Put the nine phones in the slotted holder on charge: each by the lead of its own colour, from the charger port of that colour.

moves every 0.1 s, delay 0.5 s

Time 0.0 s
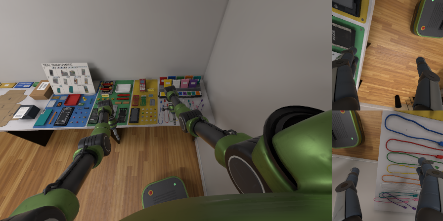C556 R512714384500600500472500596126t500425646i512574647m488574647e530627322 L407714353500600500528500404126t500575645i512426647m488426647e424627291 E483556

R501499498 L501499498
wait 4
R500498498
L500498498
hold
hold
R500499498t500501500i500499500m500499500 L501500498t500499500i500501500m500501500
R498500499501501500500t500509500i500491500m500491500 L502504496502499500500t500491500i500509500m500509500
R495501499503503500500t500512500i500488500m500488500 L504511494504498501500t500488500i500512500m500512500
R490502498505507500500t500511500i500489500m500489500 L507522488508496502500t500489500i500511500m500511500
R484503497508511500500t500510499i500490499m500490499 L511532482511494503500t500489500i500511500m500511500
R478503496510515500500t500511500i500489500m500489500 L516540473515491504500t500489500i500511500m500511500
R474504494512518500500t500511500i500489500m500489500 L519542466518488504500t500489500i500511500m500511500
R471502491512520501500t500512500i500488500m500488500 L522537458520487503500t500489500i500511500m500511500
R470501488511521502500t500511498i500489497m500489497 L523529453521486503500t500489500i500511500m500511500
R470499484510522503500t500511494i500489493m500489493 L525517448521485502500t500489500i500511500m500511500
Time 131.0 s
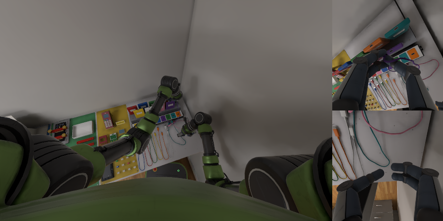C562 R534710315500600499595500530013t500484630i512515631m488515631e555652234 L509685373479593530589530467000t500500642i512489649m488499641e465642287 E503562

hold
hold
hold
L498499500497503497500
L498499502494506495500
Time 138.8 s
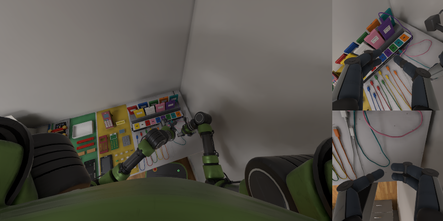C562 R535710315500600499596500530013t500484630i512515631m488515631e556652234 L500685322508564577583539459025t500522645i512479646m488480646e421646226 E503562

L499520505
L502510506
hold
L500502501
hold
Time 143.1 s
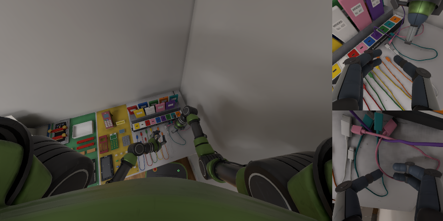C562 R525730332500600500582500558016t500484630i512517631m488517631e552651260 L490707314530562573583521448026t500522645i512479646m488480646e427641208 E503562

Rt500506499i500495500m500494499
Rt500506499i500495500m500494499
Rt500501499i500495499m500494499
Ri500494499m500499499
Ri500494499
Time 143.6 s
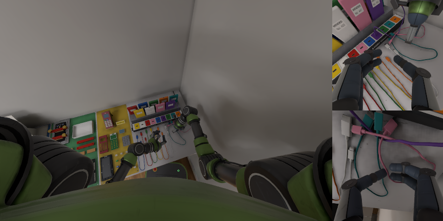C562 R525730332500600500582500558001t500492630i512510631m488510631e552651260 L490707314530562573583521448026t500522645i512479646m488480646e427641208 E503562

Ri500494500
Rt500504498i500499498m500496498
Rt500505497i500499498m500495498
Ri500499497
R502496497501501500500
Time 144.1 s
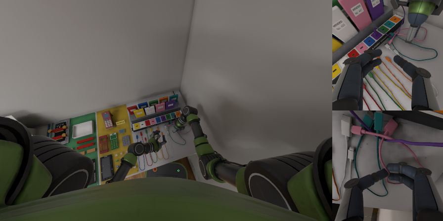C562 R525730332500600500582500558000t500493630i512505631m488507632e552651260 L490707314530562573583521448026t500522645i512479646m488480646e427641208 E503562

R504492495502503501500
R507485491503505501500
R510480487504508502500
R513476482505509503500
R515475478506509504500
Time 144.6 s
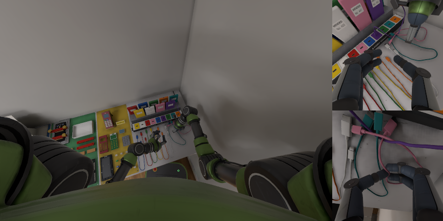C562 R525730332500600500582500558000t500494630i512505631m488507631e552651260 L490707314530562573583521448026t500522645i512479646m488480646e427641208 E503562

R516475474507508504500
R516476472508508504500
R516476471509508504500
R516477470509507504500
R515477471509507504500
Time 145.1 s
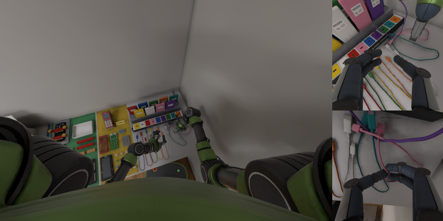C562 R528724328498600505586499551000t500494629i512505630m488507631e554653248 L490707314530562573583521448026t500522645i512479646m488480646e427641208 E503562

R514478471508506504500
R512479472508506504500
R510481474507504503500
R508483476507503503500
R507484477507503502500 L500500500
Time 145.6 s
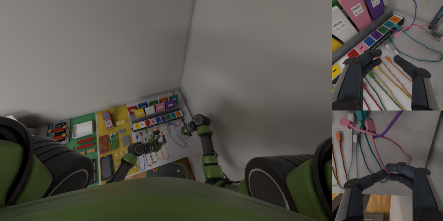C562 R534714318493598516591499542000t500494629i512505630m488507631e555651229 L490707314530562573583521448026t500522645i512479646m488480646e427641208 E503562

R506485477506503502500
R505485477506503502500
R505485477506502502500
R505485478506502502500
R506485478506502502500
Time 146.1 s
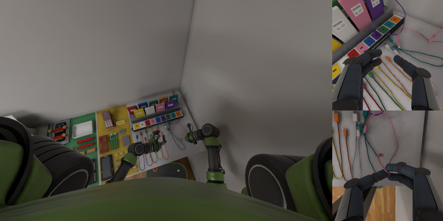C562 R538707308490596527593500536000t500495629i512505630m488507631e552647213 L490707314530562573583521448026t500522645i512479646m488480646e426641208 E503562

R506486479506502502500
R505488483505502502500
R503491488
R501495493502501501500
hold
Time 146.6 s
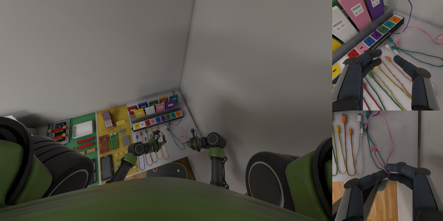C562 R540701300488593535595500532000t500495629i512505630m488507631e546642201 L490707314530562573583521448026t500522645i512479646m488480646e427641208 E503562

hold
R501500500
hold
hold
hold
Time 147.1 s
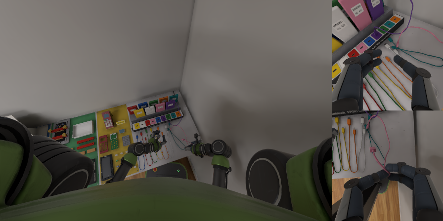C562 R541697294487591540595500530000t500495629i512505630m488507631e540638196 L490707314530562573583521448026t500522645i512479646m488480646e427641208 E503562

hold
hold
hold
hold
hold
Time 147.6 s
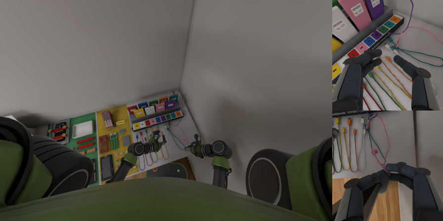C562 R541697294487591540595500530000t500495629i512505630m488507631e540638195 L490707314530562573583521448026t500522645i512479646m488480646e427641208 E503562

hold
hold
hold
hold
R500502503499501500500
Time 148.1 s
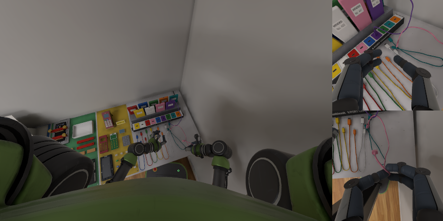C562 R541697294487591540595500530000t500495629i512505630m488507631e540638195 L490707314530562573583521448026t500522645i512479646m488480646e427641208 E503562

R500505508499503499500
R500511515497505499500
R500516522496508499500
R500519527494509499500
R500521530494510499500
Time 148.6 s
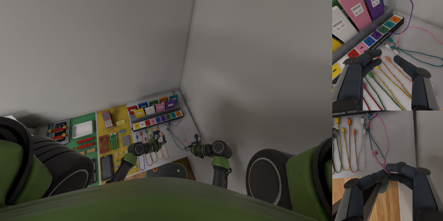C562 R541697294487591540595500530000t500495629i512505630m488507631e540638196 L490707314530562573583521448026t500522645i512479646m488480646e427641208 E503562

R499522529493510499500
R498523526493509499500
R497524523493508498500
R496524521492508499500
R496523520492507499500
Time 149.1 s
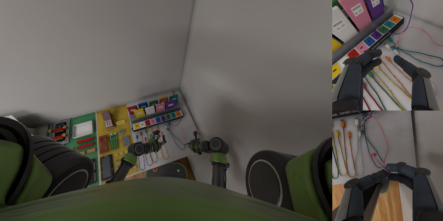C562 R541702301492593537597500522000t500495629i512505630m488507631e547642202 L490707314530562573583521448026t500522645i512479646m488480646e427641208 E503562

R496522518493507499500
R497518515494506499500
R498513511
R499508507497502500500
R499503503499501500500
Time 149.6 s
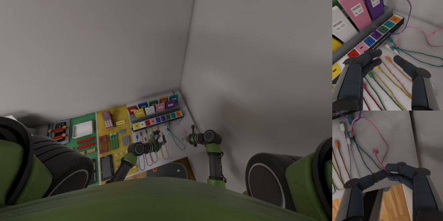C562 R541711310497596528599500511000t500495629i512505630m488507631e552647213 L490707314530562573583521448026t500522645i512479646m488480646e427641208 E503562

hold
hold
hold
hold
hold
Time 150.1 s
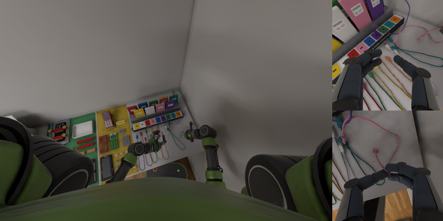C562 R540717315499598521600500505000t500495629i512505630m488507631e554649219 L490707314530562573583521448026t500522645i512479646m488480646e427641208 E503562

hold
hold
hold
hold
hold
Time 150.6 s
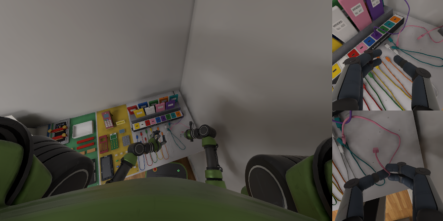C562 R540717315500598521600500504000t500495629i512505630m488507631e554649219 L490707314530562573583521448026t500522645i512479646m488480646e427641208 E503562

hold
hold
hold
hold
hold
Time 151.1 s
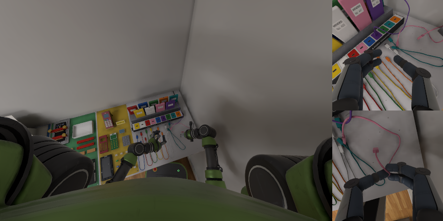C562 R540717315500598521600500504000t500495629i512505630m488507631e554649219 L490707314530562573583521448026t500522645i512479646m488480646e427641208 E503562

hold
hold
R501503498498500500500
R501506497496500500500
R502510495494500500500
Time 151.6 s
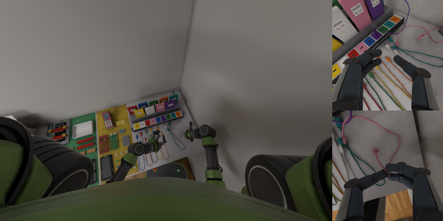C562 R540717315500598521600500504000t500495629i512505630m488507631e554649219 L490707314530562573583521448026t500522645i512479646m488480646e427641208 E503562

R502514493492500500500i500498499
R503516491490500500500t500498499i500503500m500501499
R504516489490500500500t500489500i500512500m500510499
R505515487491500500500t500482501i500517501m500516500
R505513486492500500500t500495501i500503500m500503500
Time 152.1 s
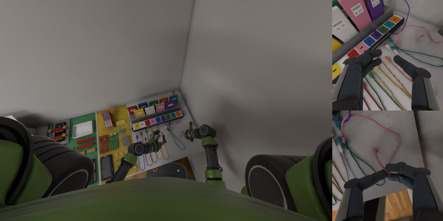C562 R540719315499598519600500504000t500495629i512505630m488507631e554650220 L490707314530562573583521448026t500522645i512479646m488480646e427641208 E503562

R504512485493500500500t500494500i500506500m500506500
R504511486494500499500t500490500i500511500m500510500
R504508488t500480505i500521505m500520505
R503506491497500500500t500479510i500519509m500519509
Rt500485509i500513508
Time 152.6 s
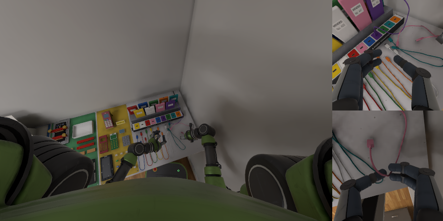C562 R541724311499600507600500504016t500483630i512516631m488516630e553651224 L490707314530562573583521448026t500522645i512479646m488480646e427641208 E503562

Rt500492506i500509506m500509506
R500495499
R500488500
R500476500
R499468501t500504494i500495494m500495494
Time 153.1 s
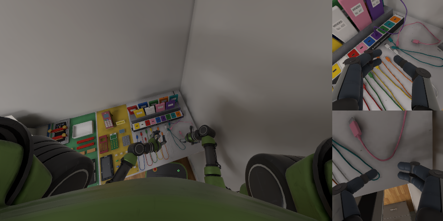C562 R543728306500600501600500504053t500464636i512534637m488534637e553650223 L490707314530562573583521448026t500522645i512479646m488480646e427641208 E503562

R494466506502499500500t500512490i500488490m500488490
R488470512505498500500t500503500i500498500m500498500
R481478519508497500500t500501497i500499497m500499497
R477485524510496501500t500502495i500498496m500498496
R478490524510497501500t500502494i500497494m500497494
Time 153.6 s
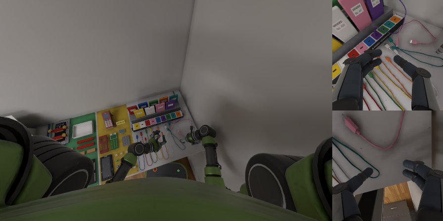C562 R543724306499600500600501504064t500459640i512540641m488540641e553650222 L490707314530562573583521448026t500522645i512479646m488480646e427641208 E503562

R482494520508497501500t500503496i500497496m500497496
R488497512t500503499i500497499m500497499
Rt500502498i500499499m500499499
R497499502t500503500i500498500m500498500
Rt500503499i500498499
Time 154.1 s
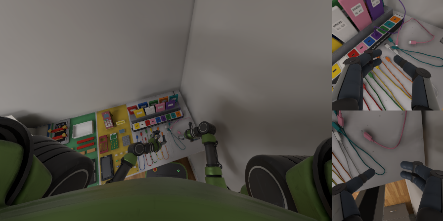C562 R537715312499600508600500507048t500467632i512532633m488532633e555650223 L490707314530562573583521448026t500522645i512479646m488480646e427641208 E503562

Rt500500501i500499500m500500501
Rt500500501m500499500
Rt500499500
hold
hold
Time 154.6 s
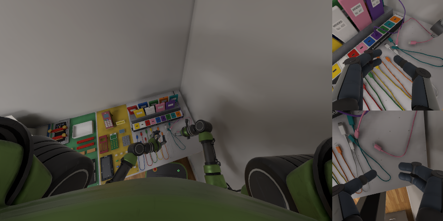C562 R533713316499599513600500510042t500470629i512529631m488529630e556651225 L490707314530562573583521448026t500522645i512479646m488480646e427641208 E503562

hold
R500501500500497499500t500509500i500492500m500492500
R499501501501494498500t500512500i500488500m500488500
R497502503501488497500t500512500i500488500m500488500
R495503504501483496500t500501500i500499500m500499500
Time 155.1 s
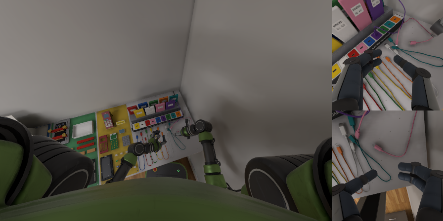C562 R533713316498599514600500509041t500470629i512528630m488528631e556651225 L490707314530562573583521448026t500522645i512479646m488480646e427641208 E503562

R494503505501479495500t500503498i500497499m500497499
R494504506501476495500t500501500i500499500m500499500
R494504506501475494500t500504499i500497499m500496499
R493504506501474494500t500504499i500497499m500497499
R493504506501475494500t500502500i500497500m500498500
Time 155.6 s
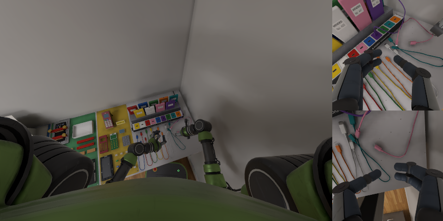C562 R533714317500599514599498517019t500482629i512518631m488518631e556651227 L490707314530562573583521448026t500522645i512479646m488480646e427641208 E503562

R493503506501475494500i500499500
R494503506501475494500t500500501i500499501
R494504506501474494500t500501500m500499500
R494504506501474494500t500499501i500501501m500500501
R493504506501474495500t500500501i500499500
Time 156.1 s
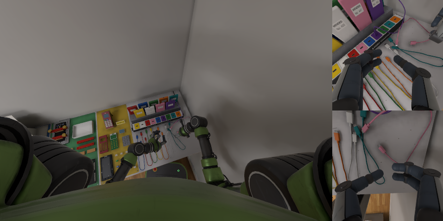C562 R530715319502599516588491547014t500484628i512516630m488515630e556652234 L490707314530562573583521448026t500522645i512479646m488480646e427641208 E503562

R493504506501475494500
R493504506501475494500i500499500
R494504506501475494500
R494504506502475494500
R494505506502476495500
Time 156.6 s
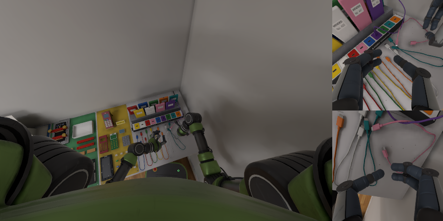C562 R528717322504598519566483573013t500485629i512515631m488515631e556653241 L490707314530562573583521448026t500522645i512479646m488480646e427641208 E503562

R493507506503478495500
R493513506502482496500
R493519506500486496500
R494521506
R495519505
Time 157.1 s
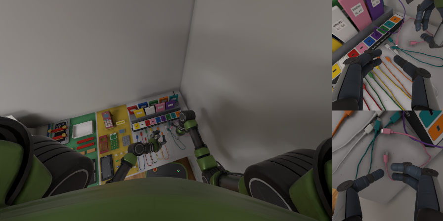C562 R526719324505597522537478590013t500485630i512514631m488515631e554653246 L490707314530562573583521448026t500522645i512479646m488480646e427641208 E503562

R497513503
hold
hold
hold
hold
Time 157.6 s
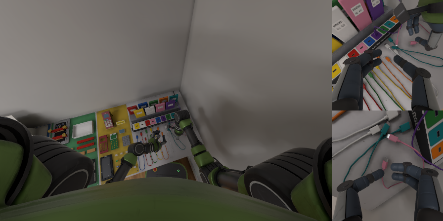C562 R523725327505597524516475596013t500485630i512514631m488515631e552652251 L490707314530562573583521448026t500522645i512479646m488480646e427641208 E503562

R500505498500499500500
R500511498500498500500
R500517497500496501500
R500520498500496501500
R500518498
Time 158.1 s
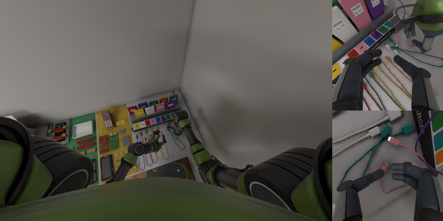C562 R522727328505597524516476596013t500485630i512514631m488515631e552652252 L490707314530562573583521448026t500522645i512479646m488480646e427641208 E503562

R500513499
R500507499
hold
R501501499m500499499
Rt500504500i500496500m500495499
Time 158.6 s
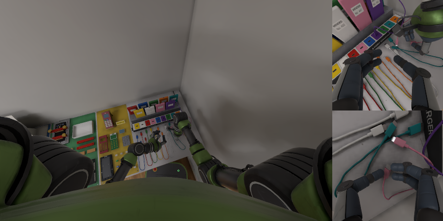C562 R522733327504597524512476596013t500485630i512514631m488515631e552652253 L490707314530562573583521448026t500522645i512479646m488480646e427641208 E503562

Rt500505500i500495500
Ri500495500m500495500
Rt500499500i500495500m500498500
Rt500501499i500499499
Rt500503498i500499499m500499499
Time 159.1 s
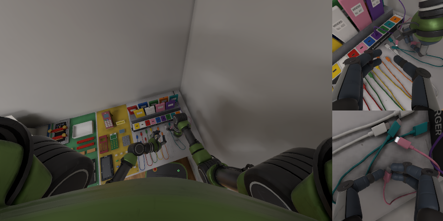C562 R522735327503597524512476596011t500486629i512514631m488514631e551652253 L490707314530562573583521448026t500522645i512479646m488480646e427641208 E503562

hold
Rm500498499
Ri500499499
hold
hold
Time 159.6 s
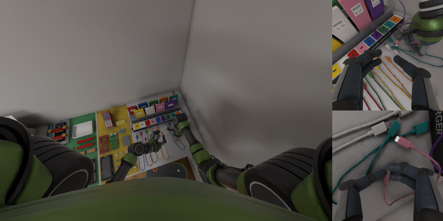C562 R522735327504597524512476596004t500489629i512509630m488510630e551652253 L490707314530562573583521448026t500522645i512479646m488480646e427641208 E503562

R500498499m500498499 L502495494500497501500
R500496499i500499500 L504490489500494504500
R500493498 L506485483500491506500
R500490498 L507481480500489507500
R501489497 L508478478500488507500
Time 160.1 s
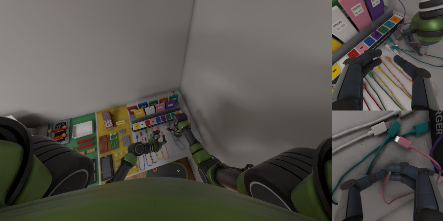C562 R522735327504597524512476596002t500491628i512509630m488510630e551652253 L490707314530562573583521448026t500522645i512479646m488480646e427641208 E503562

R501487497 L510476477501487507500
R501485495499501500500 L511475476501486507500
R501483494499502501500 L512474476501485508500
R500482493499503502500 L511474478501484508500
R497481492499507505500 L508479484501484507500
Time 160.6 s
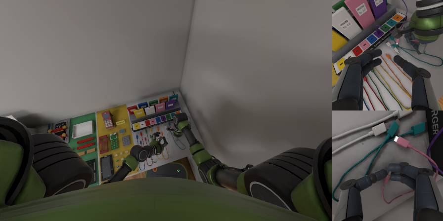C562 R522732327503597524512476596002t500491628i512509630m488510630e552652253 L492703309517564575586527457026t500522645i512479646m488480646e411638213 E503562

R493482491498511507500 L506486491501486506500
R489484491496516510500 L503495499501490504500
R486486491494519511500 L501501504
R484487492492520512500 L499504504
R484488493491520512500
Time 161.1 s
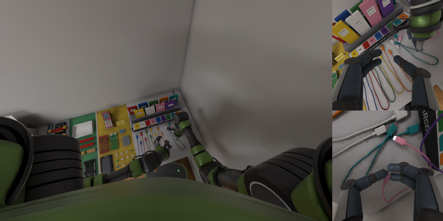C562 R522726325502597523515477596002t500491628i512509630m488510630e553653249 L495694300496565576589537473026t500522645i512479647m488480646e401640235 E503562

R483488493490520513500m500497499
R484489493489520513500
R484489493488519512500
R485489493487519512500m500498499
R484489494486518511500
